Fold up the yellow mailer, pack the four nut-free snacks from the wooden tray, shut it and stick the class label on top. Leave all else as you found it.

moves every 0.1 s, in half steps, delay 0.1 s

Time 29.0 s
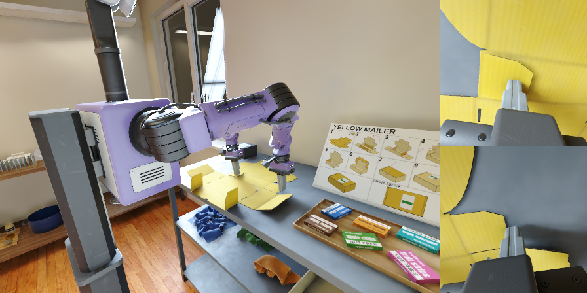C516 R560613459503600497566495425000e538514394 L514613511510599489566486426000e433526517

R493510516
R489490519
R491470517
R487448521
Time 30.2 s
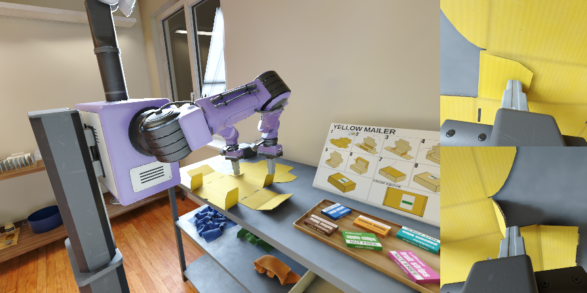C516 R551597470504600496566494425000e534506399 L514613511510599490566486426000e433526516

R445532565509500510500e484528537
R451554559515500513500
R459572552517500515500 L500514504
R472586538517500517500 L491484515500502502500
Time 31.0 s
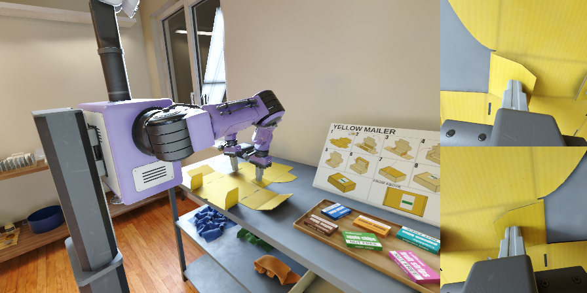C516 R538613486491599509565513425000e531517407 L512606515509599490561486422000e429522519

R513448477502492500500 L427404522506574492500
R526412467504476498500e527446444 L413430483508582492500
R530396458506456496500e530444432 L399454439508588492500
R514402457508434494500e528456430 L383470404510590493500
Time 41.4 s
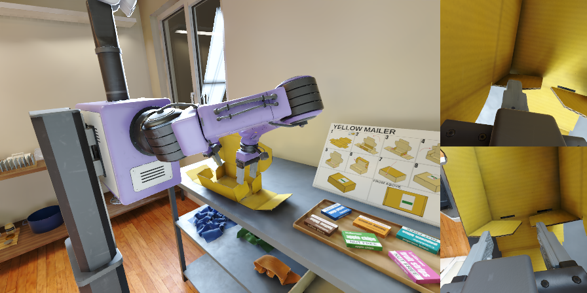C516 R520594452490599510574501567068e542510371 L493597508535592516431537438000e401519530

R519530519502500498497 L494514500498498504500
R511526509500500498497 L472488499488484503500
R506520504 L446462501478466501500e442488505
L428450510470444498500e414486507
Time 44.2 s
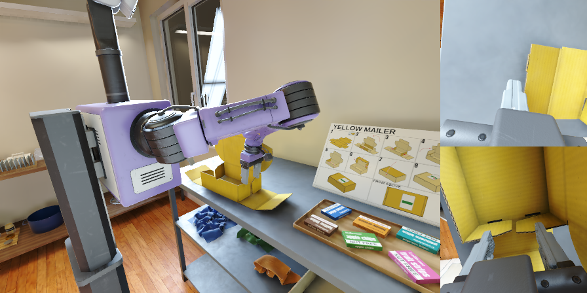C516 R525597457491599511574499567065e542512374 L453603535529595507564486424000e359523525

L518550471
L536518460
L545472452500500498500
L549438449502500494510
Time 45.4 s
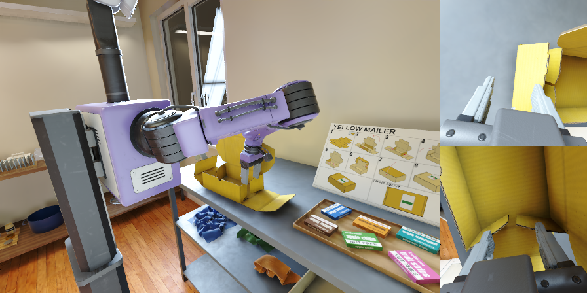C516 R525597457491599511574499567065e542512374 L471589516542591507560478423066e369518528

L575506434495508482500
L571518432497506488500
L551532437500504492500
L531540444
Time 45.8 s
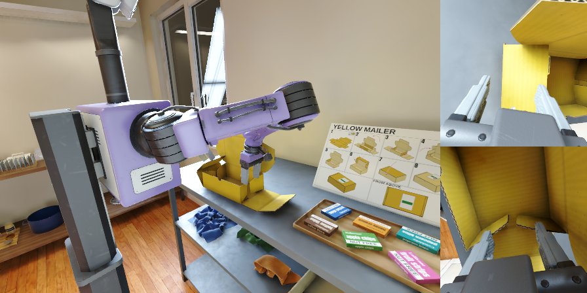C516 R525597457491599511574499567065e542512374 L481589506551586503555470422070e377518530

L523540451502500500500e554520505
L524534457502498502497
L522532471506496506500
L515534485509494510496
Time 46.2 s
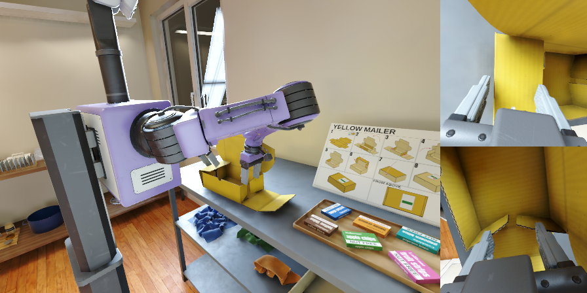C516 R525597457491599511574499567065e542512374 L485594498552585503554470421070e387520531

L510536495513494511500
L504538502513492511500
L502538504511492511497
L500538506511494509482
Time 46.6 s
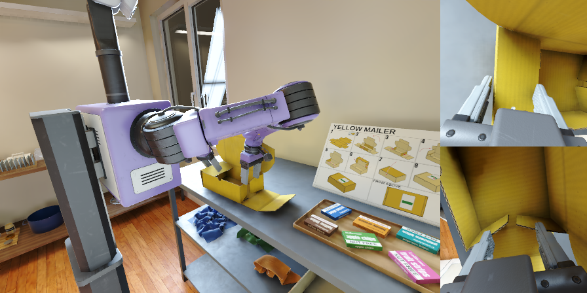C516 R525597457491599511574499567065e542512374 L488598495548587508557476422065e395521531

L497536512511494511500
L489544521513494513474
L483550527517490519500
L480558533521488523461
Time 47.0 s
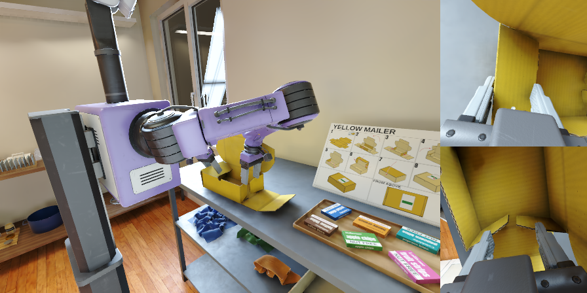C516 R525597457491599511574499567065e542512374 L488600495546588513561480423057e398521531

R500516500498500500503 L476566539523486527500
R502504508498500500503 L502504508498500500500
L504504508496502498510
hold
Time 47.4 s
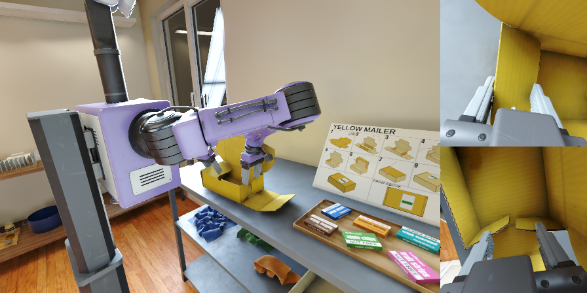C516 R525597456491599512575498567066e542512374 L488601495544588517563483425056e400520530

L504504506504502504491
hold
hold
R502506496
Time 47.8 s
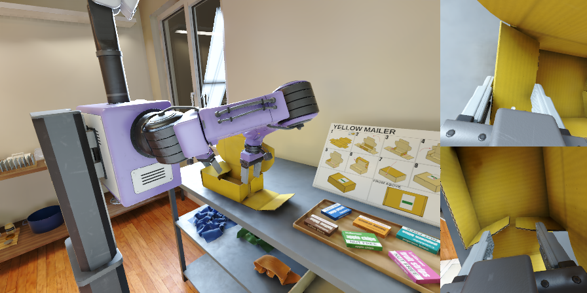C516 R525597458491599511574499567067e542512375 L488601496545588514562480425059e398520531

R500506498500500500500
R500508498 L502502502502502502507
R500514498 L504498502500506500500
R500522498 L508492500498512498500
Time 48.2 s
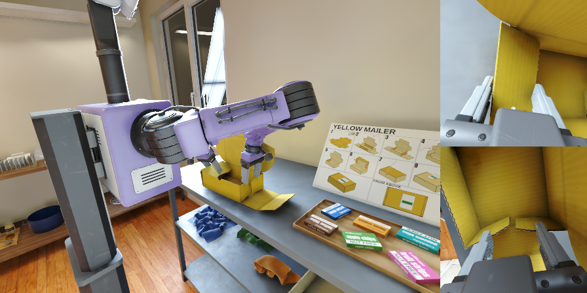C516 R525597458491599511574499567067e542512374 L488601496544588514563481424066e399520530

R500524498 L510484497496512494500
R500526498 L510482495494510494496
L508488500
L504498504500502500489
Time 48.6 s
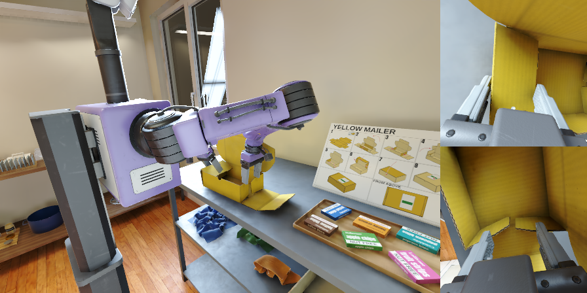C516 R525597458491599512574499567067e542512374 L488600496546588511559479422067e397519531

L501506510504498502500
L497512512506498506490
L495514514508496508490
L495516514508496508490
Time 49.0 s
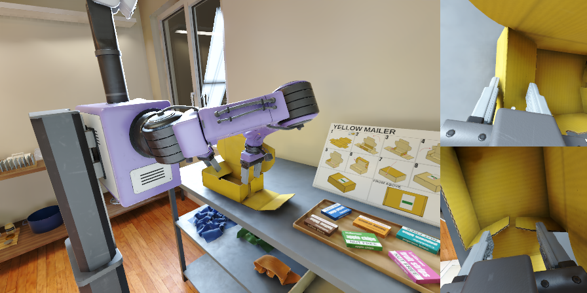C516 R525597458491599512574499567067e542512374 L488599497546588511558479422043e397519531

L495516514508496508488
L499518510506496506490
L501516510502498504493
hold
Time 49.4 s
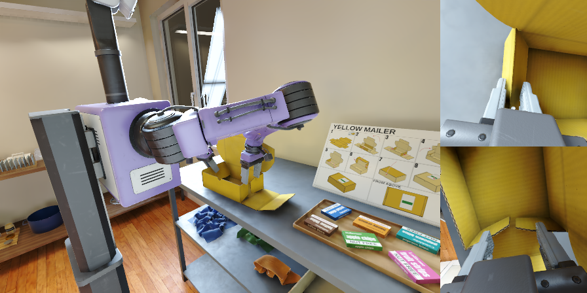C516 R525597458491599512574499567067e542512374 L487601498543589516561485422024e398519530

L502510504500500502500
Le496508502
hold
hold
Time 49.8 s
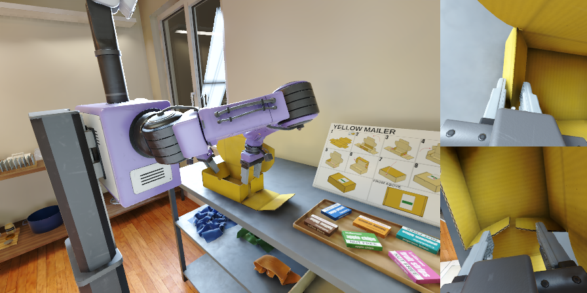C516 R525597458490599512574499567067e542512374 L487602499543589516561485422024e399519530

R502526498 L500506504
hold
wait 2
L500518506504498506500
L500530506506494508497
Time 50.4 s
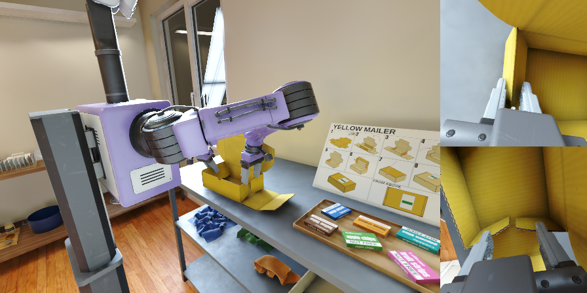C516 R525597458490599512574499567067e542512375 L487602499543589517561485422024e398520531

L499540510511492513500
L497544512513490515494
L495548514515490519500
R502526498 L495548514515492517492
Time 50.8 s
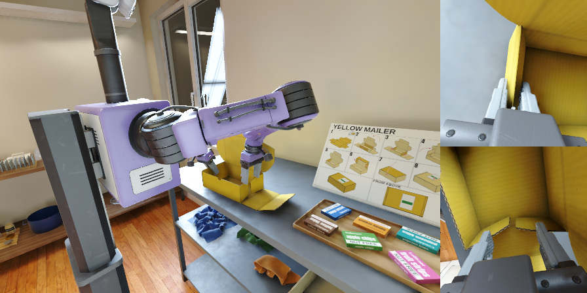C516 R525597458491599512574499567067e542512375 L486604499539589522564491424020e403520530

L495542516513492515500
L495542514511494513500
hold
hold
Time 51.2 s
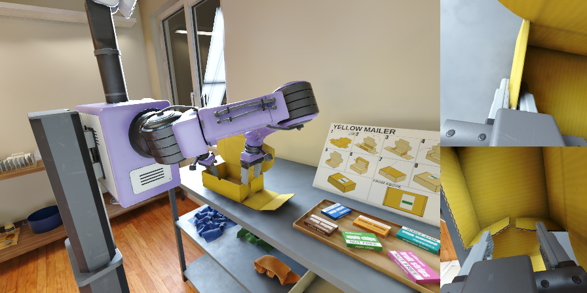C516 R525597458490599512574499567067e542512375 L486608500532590530568501427016e409520528

hold
hold
hold
hold
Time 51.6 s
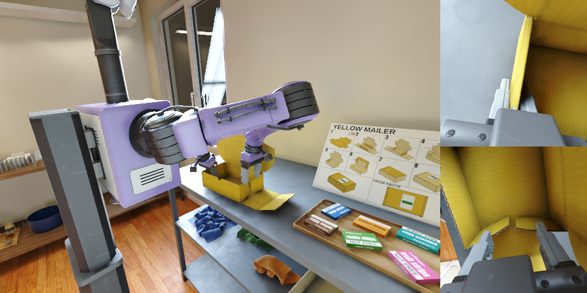C516 R525597458490599512574499567067e542512375 L485609500530590531568502427015e410521528

hold
hold
L497522510502498504500
L497530510504498506500
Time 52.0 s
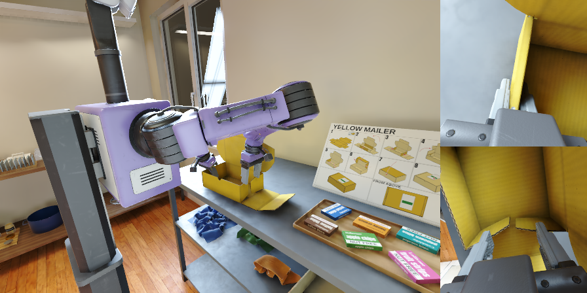C516 R525597458490599512574499567067e542512375 L485610500530590531568503427015e410521528

L495536512
L495538512
L497540512e506522500
L497542512e506526498
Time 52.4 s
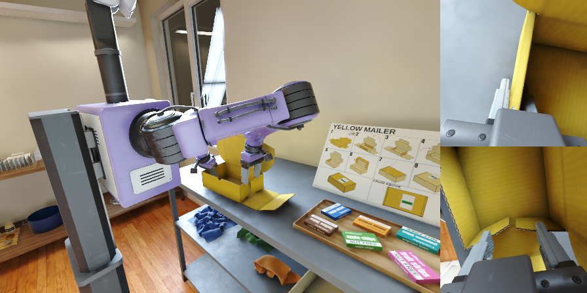C516 R525597458490599512574499567067e542512375 L485611500528590532569504427015e412521528

R502526498
hold
hold
L499536512
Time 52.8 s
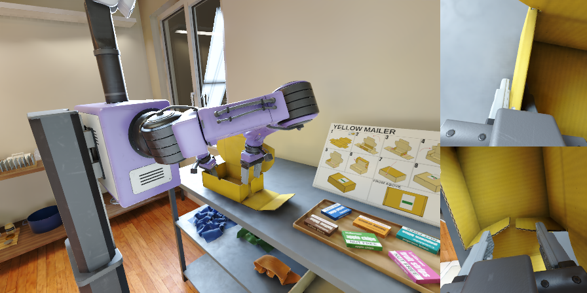C516 R525597458491599512575499567067e542512375 L485612500527591531569504427015e412522528

hold
hold
hold
L501524512
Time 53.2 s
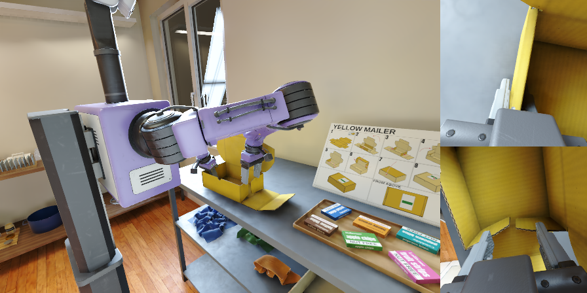C516 R525597458491599512575499567067e542512375 L485612500527591531569504428015e412522528

L501514510504500498500
L503502510
L503492510
hold
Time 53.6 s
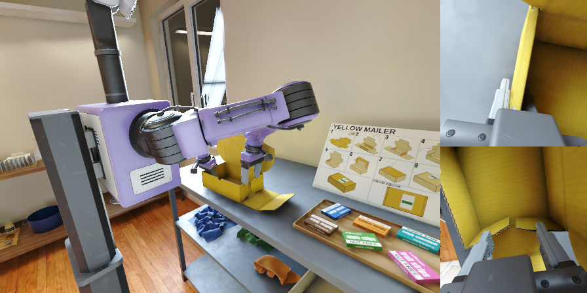C516 R525597458490599512575499567067e542512374 L485612500527591531569504428015e411522528

L501496512506500498500
L499508512506500500500
L499516512
L499522512
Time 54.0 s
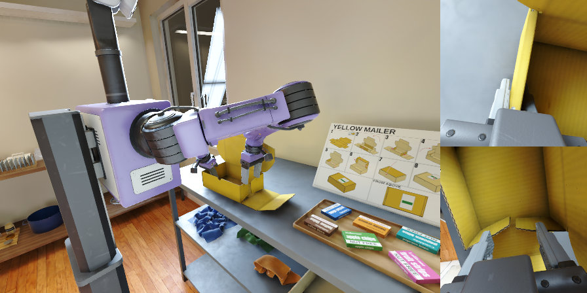C516 R525597458490599512575499567067e542512374 L485611500527591531569504428015e411521528

L499528512
L499534512504498502500
L497538512
L497540512504498502500
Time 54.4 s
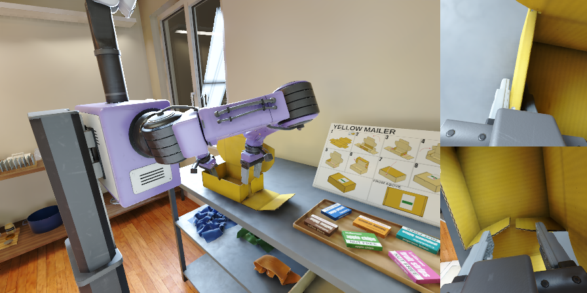C516 R525597458490599512575499567067e542512375 L485612500528591532569504427015e412521528

L499538512
hold
hold
L499524512e502516500
L501512510504500500500
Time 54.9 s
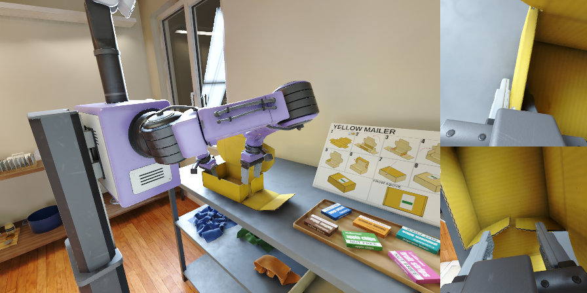C516 R525597458491599512575499567067e542512375 L485612500527591531569504428015e412522527

L503502510504500498500
L502492508
L503492510
L501496512506500500500
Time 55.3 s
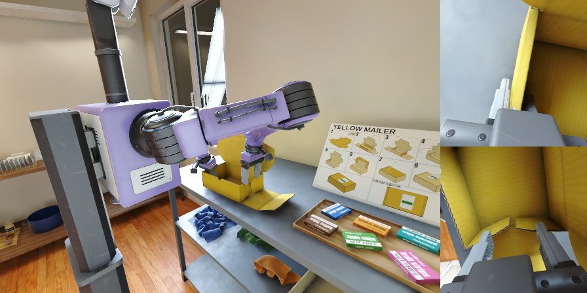C516 R525597458490599512575499567067e542512374 L485612500527591530569504428015e411522528

L499508512
L499516512
L499522512
L499524512
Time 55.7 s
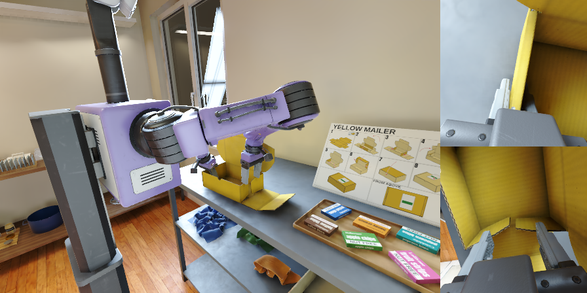C516 R525597458490599512574499567067e542512374 L485612500528591531569504427015e411521528

L499528512
L497534512506498502500
L499538512
L499540512
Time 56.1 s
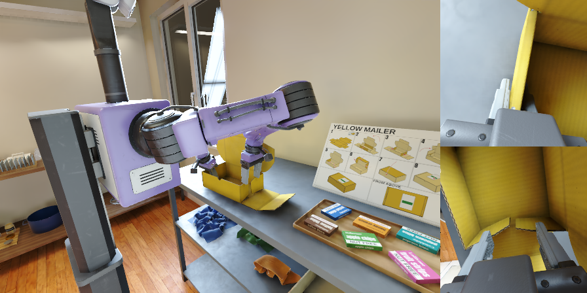C516 R525597458490599512575499567067e542512375 L485612500528591531569504427015e412521528

L499540512
hold
hold
hold
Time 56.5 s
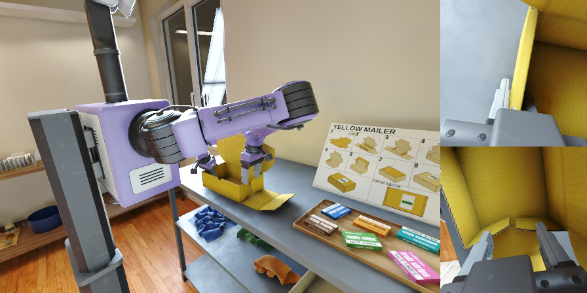C516 R525597458491599512575499567067e542512375 L485612500527591531569504428015e412522527

L503538510504500498500
L504536508502502496500
L504536506
L504536508502502496500
hold
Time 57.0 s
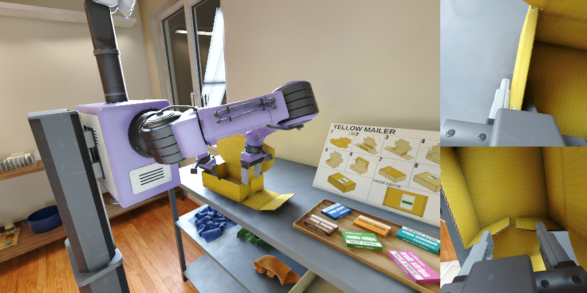C516 R525597458491599512575499567067e542512375 L485613500528591530569503427015e411522528

hold
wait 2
R502514498 L503524510506502498500
R502500498 L503512510e498514498
R502488498 L503500510
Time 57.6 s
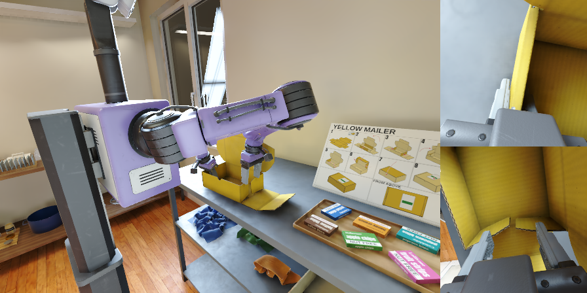C516 R525597458491599512575499567067e542512375 L485613500528591529569502427015e411522528

R500478498 L503490510508502498500
R498478500
R498484502 L500494508
R498494500 L498506504506498500500
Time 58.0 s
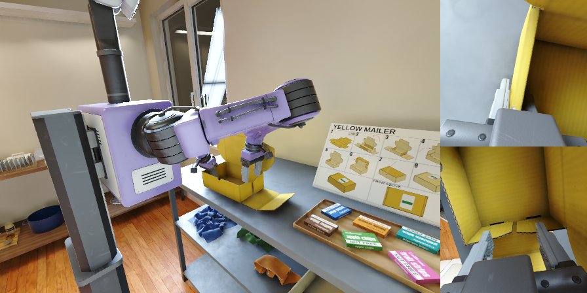C516 R526595458491599511574499567067e542511373 L485612501528591530568502427015e410522528

L498516504
L498524502
L498530504
L498534502
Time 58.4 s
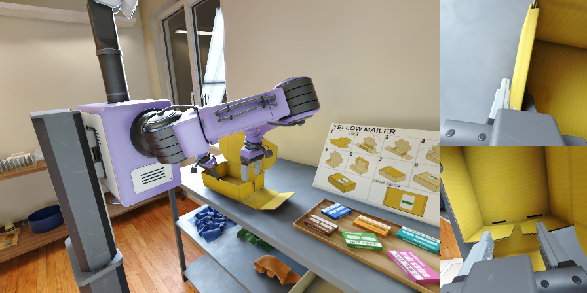C516 R525594458491599511574499567067e542510374 L485612501529591530568503427015e410522528

L496538502
hold
R502502502
hold
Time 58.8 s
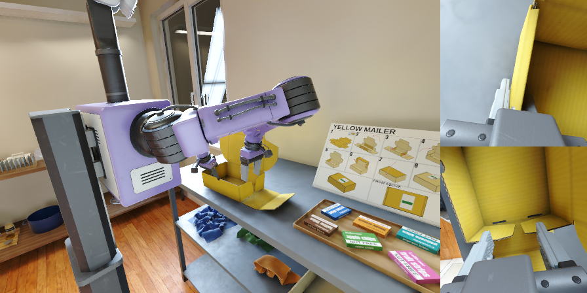C516 R525594457491599512574499567067e542510374 L486612501528591530568502427015e411522528

L496534502
hold
hold
hold
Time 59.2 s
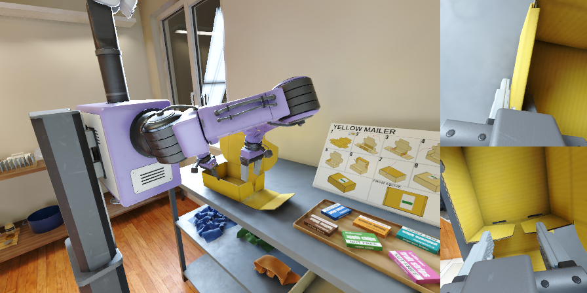C516 R525594457491599511574499567067e542510374 L486613501528592529569502427015e411522528

L496532502
R504504504
R506504506
hold
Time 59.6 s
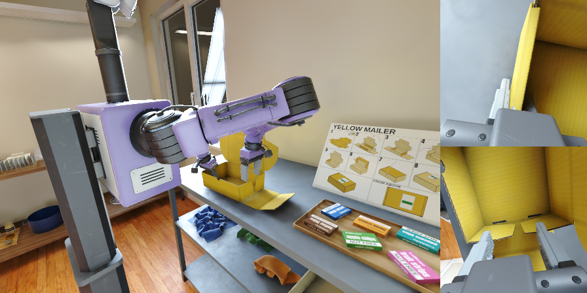C516 R525594457491599511574499567067e542510374 L486613501528592529569502427015e411522528

hold
hold
hold
hold
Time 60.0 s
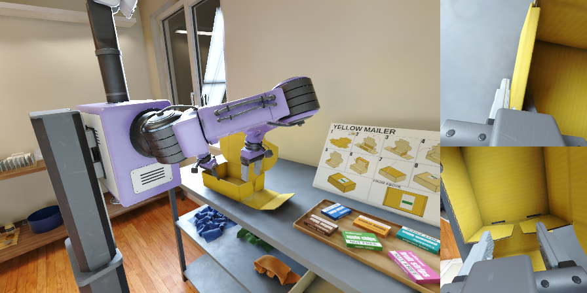C516 R526594458491599511574499567067e542510374 L486613501527592529569502427015e411522528

hold
hold
L502502502500500500500
hold
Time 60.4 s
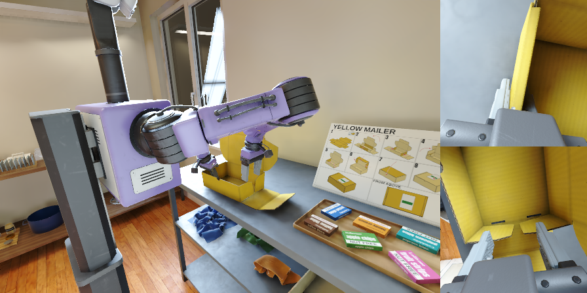C516 R526594458491599511574499567067e542510374 L486613501527592529569502427015e411522528

hold
hold
hold
hold
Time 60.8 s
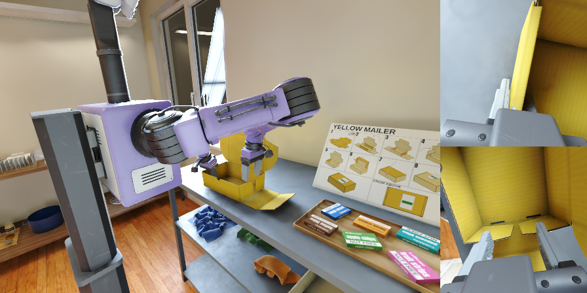C516 R526594458491599511574499567067e542510374 L486613501527593527569502427015e410521528

hold
L500500500500500500500
hold
hold
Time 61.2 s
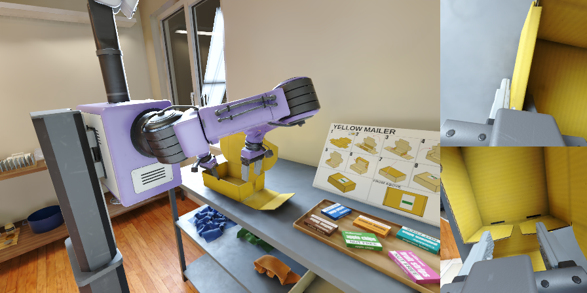C516 R526594458491599511574499567067e542510374 L486612501527592527569501427015e410521528

hold
L500502502502500500508
hold
hold
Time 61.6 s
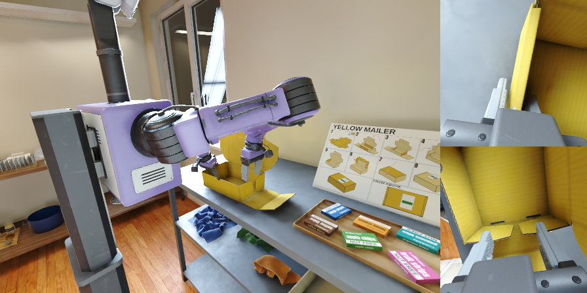C516 R526594458491599511574499567067e542510374 L486612501527592527568501427023e410521528

L500504500
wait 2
R527500477500500502478
R552504455502498504460
R561528445502498504460
R551558451502498504472e507540452
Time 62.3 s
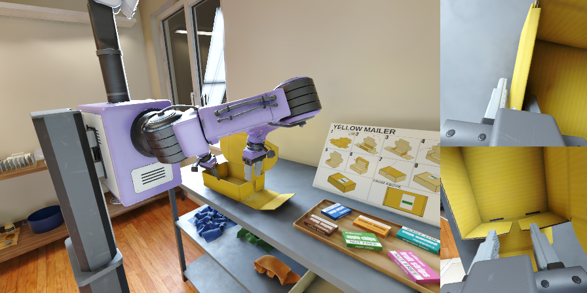C516 R529594456490599511574500567034e542510371 L486612501527592527568501427022e410521528

R536590464
R525608477502500502495
R515600485
R508582492 L500506502504498500506
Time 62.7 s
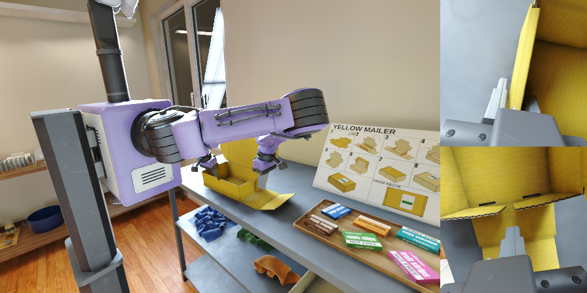C516 R536605449488599512574500568000e543517365 L486612501527592527568501427022e410521528

R504556498 L498512508516494501500
R500538500 L499516516532490502512
R500524500 L499512522544484504500
L501508526548480503500
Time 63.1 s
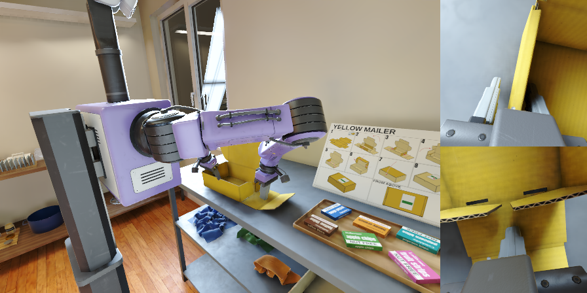C516 R536614448488598513574500568000e544521367 L486612502526591531569504428041e413521527

R500524500 L501510524542482502500
L499514524e539512482
L497518522
hold
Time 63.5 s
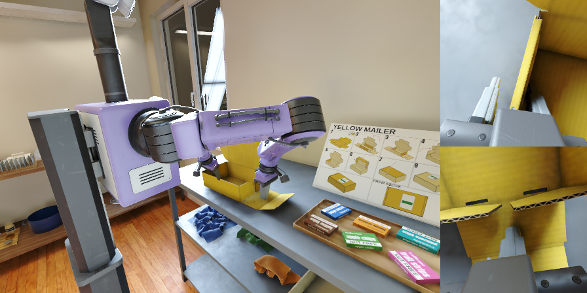C516 R536614448489598514574498568000e544521367 L485610504521584550574520436042e421519524

L499520518512494499500
hold
hold
hold
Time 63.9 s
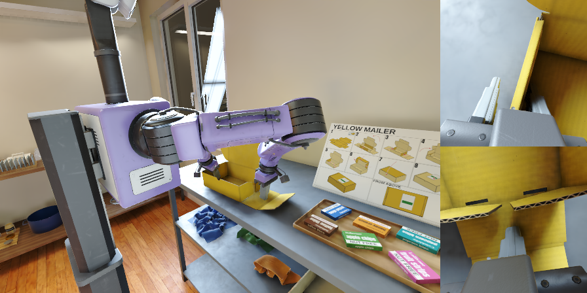C516 R536614448489598514574498568000e543521367 L485610505520583553575522437042e421520523

L499510516
L497500514
L499498514
hold
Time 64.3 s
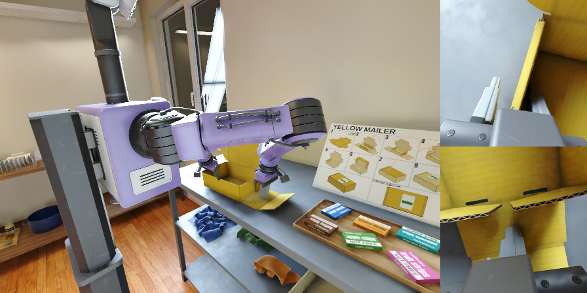C516 R536614448489598514574499568000e543521367 L485610505519582554575522438042e422519523

L501510514
L501520514
L501528514
L501534516
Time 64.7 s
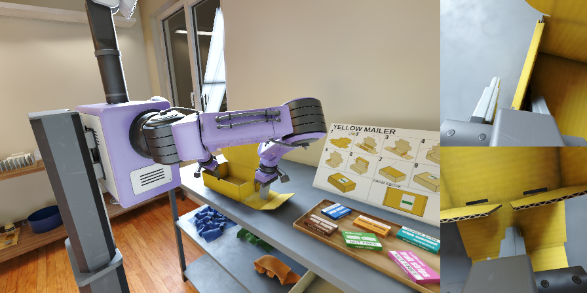C516 R536614448489598514574499568000e543521367 L485609505520581555576522439042e422519523

L501538518
L501540518
L501540518
hold
